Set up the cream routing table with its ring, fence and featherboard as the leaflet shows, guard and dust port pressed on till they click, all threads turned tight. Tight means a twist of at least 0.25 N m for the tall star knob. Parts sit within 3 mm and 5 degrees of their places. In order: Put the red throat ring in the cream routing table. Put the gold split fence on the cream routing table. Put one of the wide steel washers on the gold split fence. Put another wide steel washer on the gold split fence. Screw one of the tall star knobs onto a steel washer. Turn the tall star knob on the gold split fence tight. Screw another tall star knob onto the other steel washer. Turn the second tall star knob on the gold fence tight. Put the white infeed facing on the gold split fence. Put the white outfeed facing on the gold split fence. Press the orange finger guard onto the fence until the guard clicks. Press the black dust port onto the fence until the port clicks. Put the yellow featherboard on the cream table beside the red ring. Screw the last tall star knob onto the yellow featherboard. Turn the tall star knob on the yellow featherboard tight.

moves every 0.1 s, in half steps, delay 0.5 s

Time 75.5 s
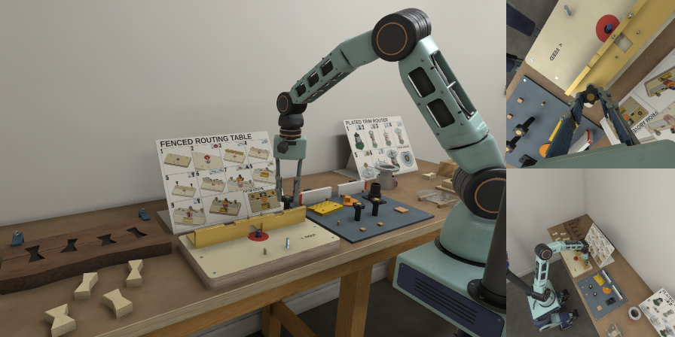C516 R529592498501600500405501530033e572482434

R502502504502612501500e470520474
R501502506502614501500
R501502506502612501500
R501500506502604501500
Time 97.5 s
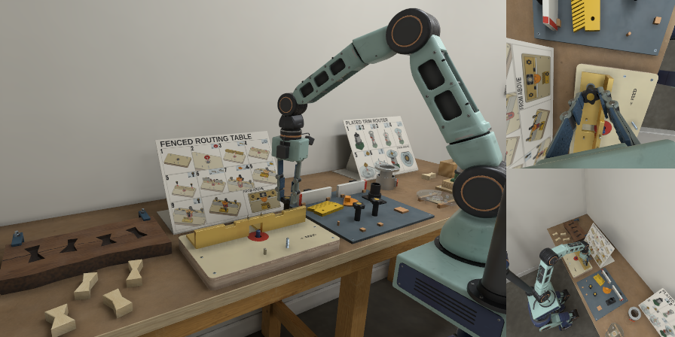C516 R529592498500600500574500432033e585479447

R500498503498606499500
R500498503498604499500
R500498503497604500500
R500498503497604500500e479506481
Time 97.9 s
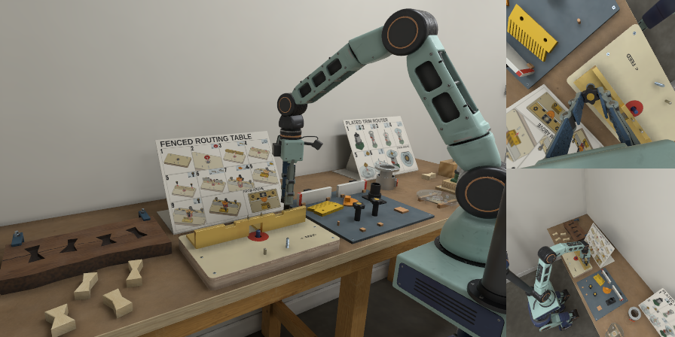C516 R529592498500600500504500400033e582479443

R500498503499604502500
R500498503500604500500
R500498503500606500500
R500498503500604500500
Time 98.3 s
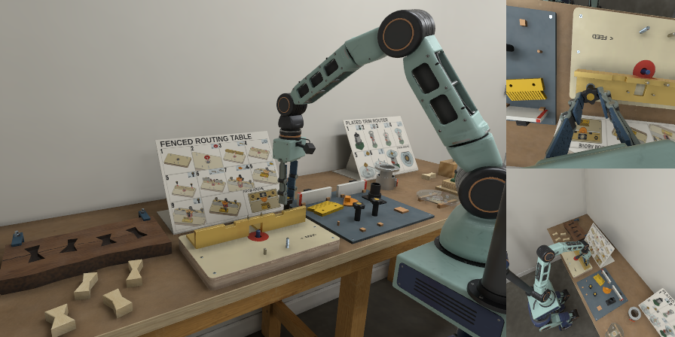C516 R529593498501600501431501427033e579480440

R500498503500604500500
R500496503500604500500
R500496503500604500500
R500496503502604501500e476514475
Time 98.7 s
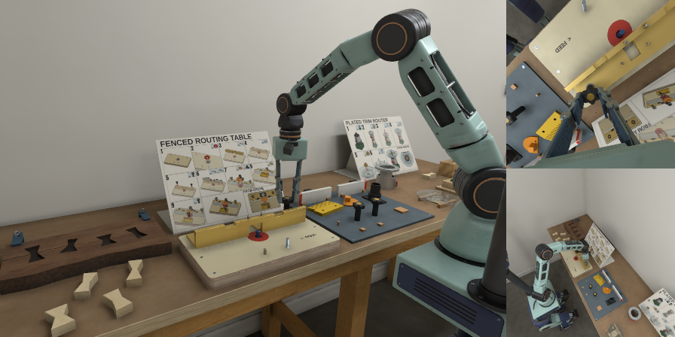C516 R529593498501600500400501508033e573482435

R500496503502606501500
R500496503502606501500
R499496504500604500500
R499496504500604500500
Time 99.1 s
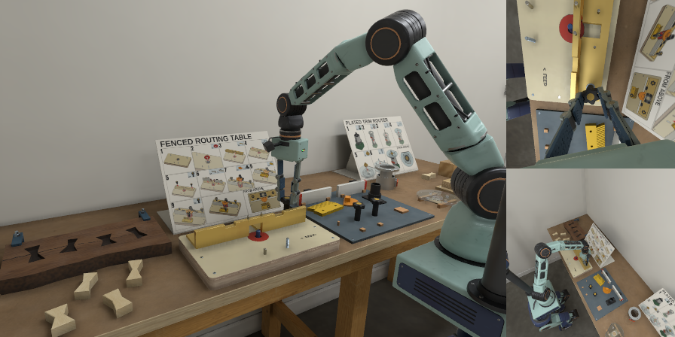C516 R529593498501600499429501570033e570483432

R499496504503604500500
R499496504503602500500
R501494506500588500500e473524479
R501496506501574498500e469530475
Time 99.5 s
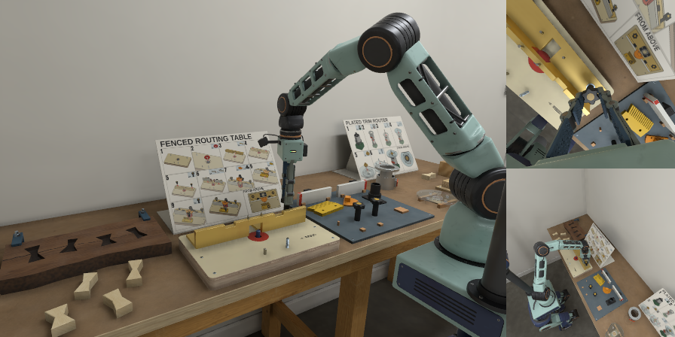C516 R529593498501600499500501600033e565486427

R501496506501566498500e449552464
R501494506501544498500e451554465
R501494506503520500500
hold
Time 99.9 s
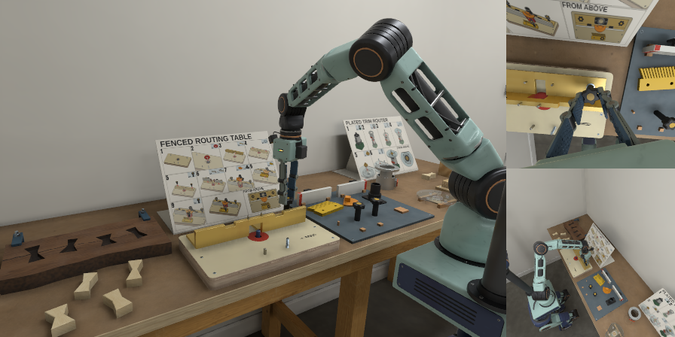C516 R529593498500600499570500571033e560490423

hold
R501494506503504500515
hold
hold
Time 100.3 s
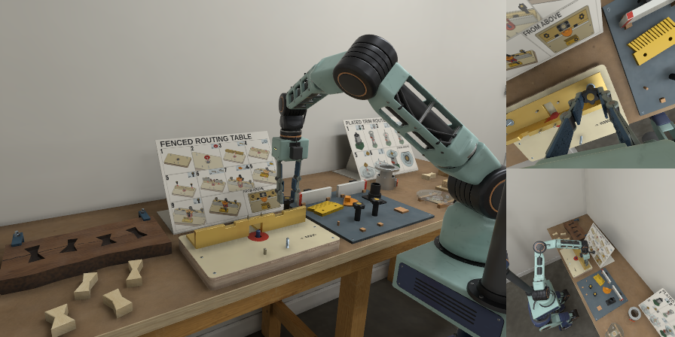C516 R529593498500600499594500534033e551499417

R498502499
hold
hold
hold
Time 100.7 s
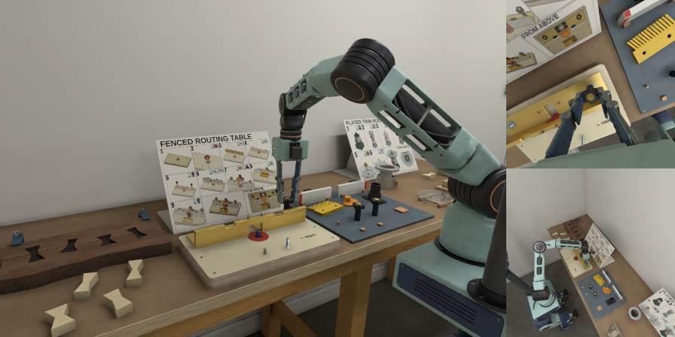C516 R529593498500600499595500532036e550500416

hold
R500482500500486500500
R503464500500468500500
R513458502500450500500
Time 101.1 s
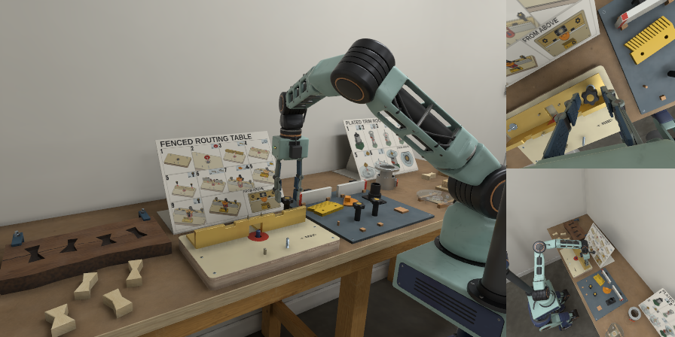C516 R529592499500600500595500531049e550500416

R525462506498436499500
R546472511498420499500e543458516
R566482515501408498500
R574492516501406498500
R578496518500402500500
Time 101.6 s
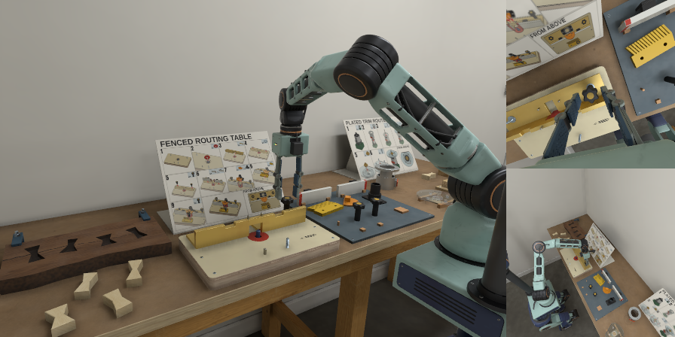C516 R529588499500600500591500542049e552497416

R579500519500404500500
R579500517501404498500
R581500518501402498500
R579500519501402498500
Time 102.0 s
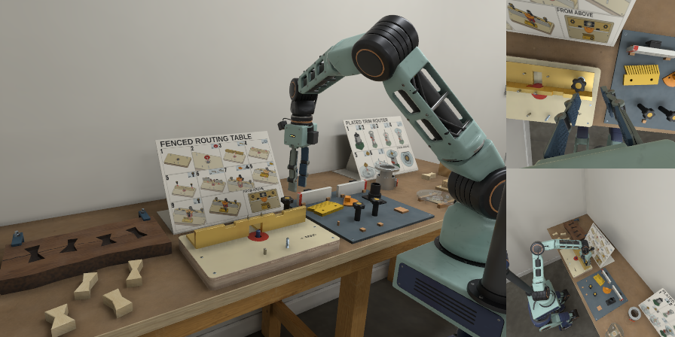C516 R539582500501600500553500585049e562488419

R579500519501402498500e555478522
R579500517501402498500
R579504517500404497500
R574512516500410497500
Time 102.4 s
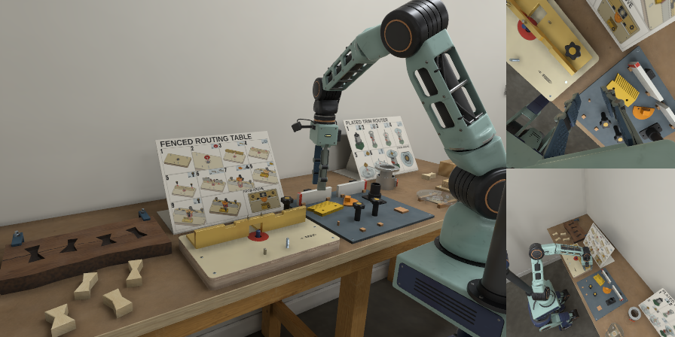C516 R558582504500600500473499596049e581476427

R566528515501420498500
R549542510500440500500
R529546508501464498500
R512542504501484498500
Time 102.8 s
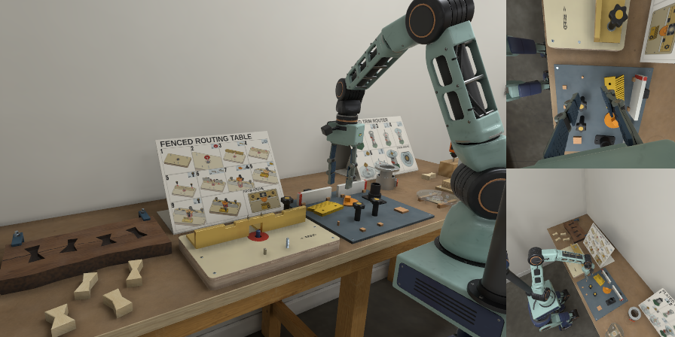C516 R573582507499600501420499560049e591472431

R503524500
hold
R500500500
hold
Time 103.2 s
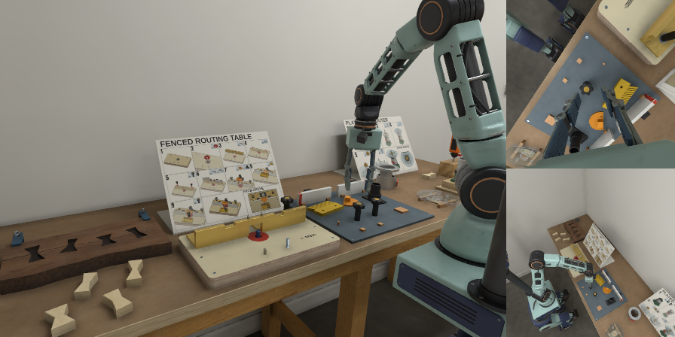C516 R587588510499600500400499506049e596471436

R500504500
R501514498
R501528496498500499500
R502536497
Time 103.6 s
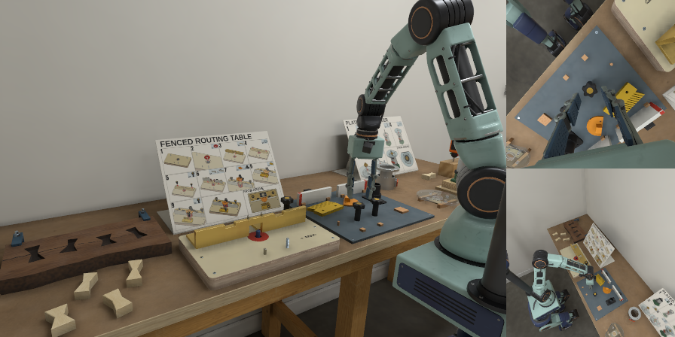C516 R589593510500600500400500499049e594473439

R503532500e478512514
R501522498
hold
hold
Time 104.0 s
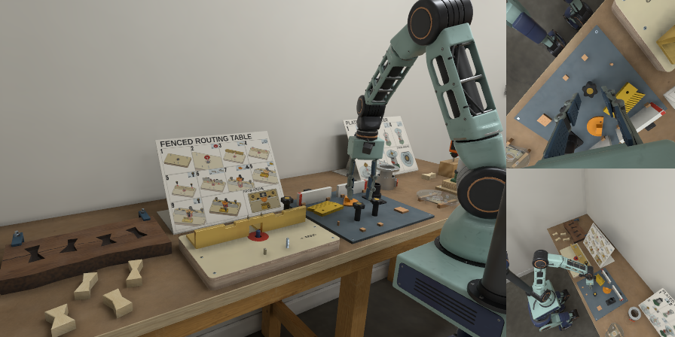C516 R589595510500600500400500499049e594473439

R500500500500502500460
R500500500500502500460
R500500500500500500460
R500500500500500500464
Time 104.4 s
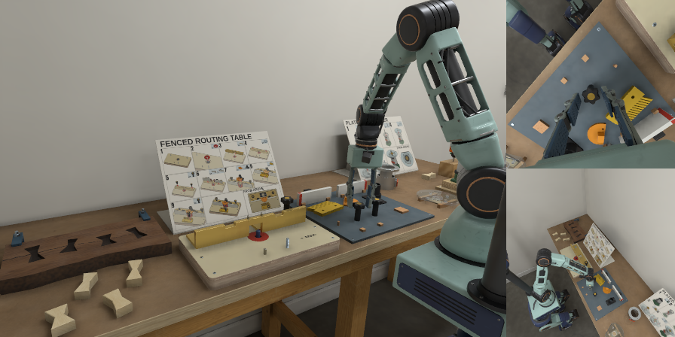C516 R589601510500600500400500499049e590475442

hold
hold
hold
hold
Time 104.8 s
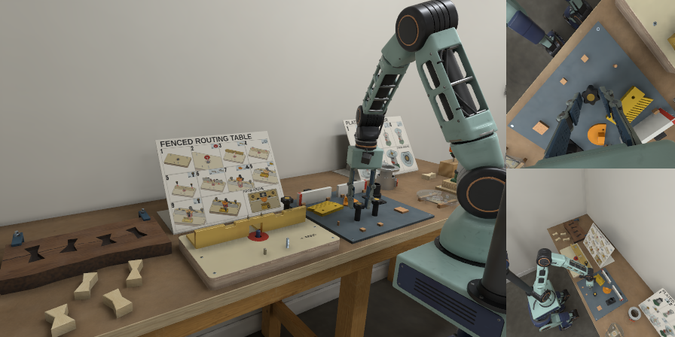C516 R589602510500600500400500500036e589475442

R500480500
R497456500500498500500
R492430497500490500500
R480412491500480500500
R457410482500458500500
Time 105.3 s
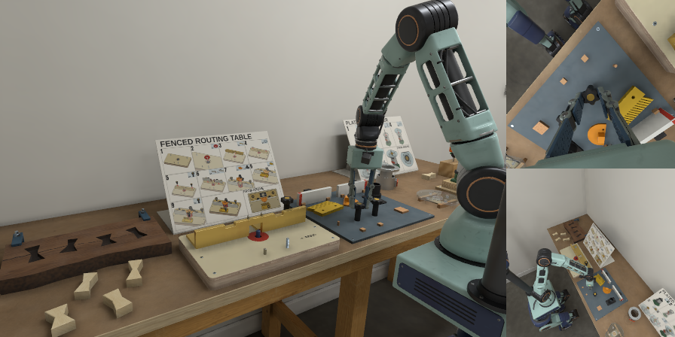C516 R589602510500600500400500500033e589475442

R434424473498434499500
R417444465498416499500
R409464462500406500500
R404482459500402500500
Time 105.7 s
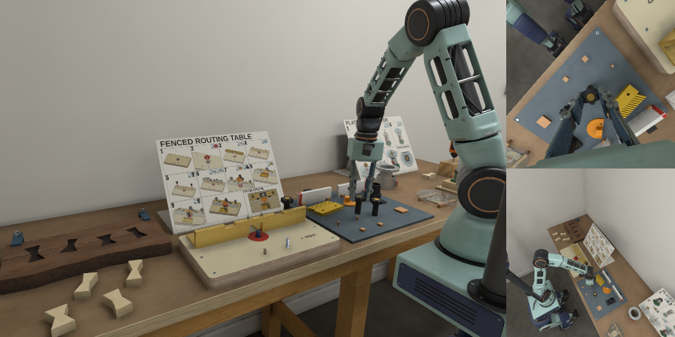C516 R588590509500600500400500494033e597471435

R402492458500400500500
R401498459499400502500
R403500461499402502500
R404502459499402502500e460512498
